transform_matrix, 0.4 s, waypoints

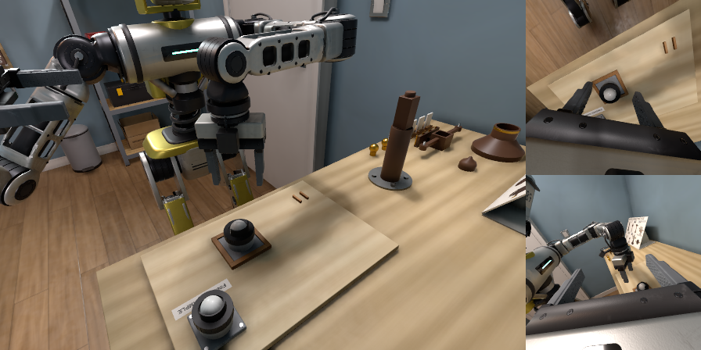R 361 -247 1151, 18 98 -7, 98 -19 -12, 110. L 413 -36 959, -1 0 -100, 59 81 0, 72. Base. Camera 812 -201 1244, -73 40 -55, 51 86 -5
right matrix: 0.126 0.976 0.179 0.361 0.047 -0.186 0.981 -0.247 0.991 -0.115 -0.070 1.151; gripper: 0.110
left matrix: -0.806 0.592 -0.005 0.413 0.592 0.806 0.000 -0.036 0.005 -0.003 -1.000 0.959; gripper: 0.072
base: 0.000 0.000 0.000

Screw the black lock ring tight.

done
